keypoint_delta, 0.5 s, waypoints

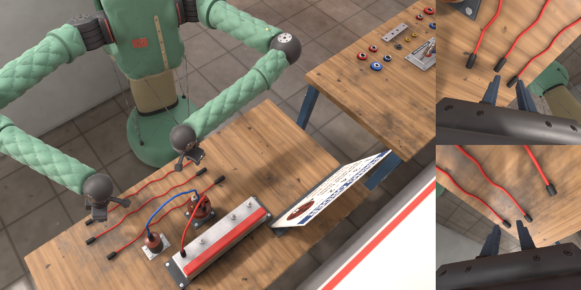R -411 1134 406, -25 97 -4, 15 -1 -99, 32. L -95 1139 627, 10 99 13, -84 1 54, 32. Base. Camera 1242, 0 85 52, 100 0 0

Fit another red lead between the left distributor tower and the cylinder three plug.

R465571547408452419456453429 L456565534611451571588452535 B500500500
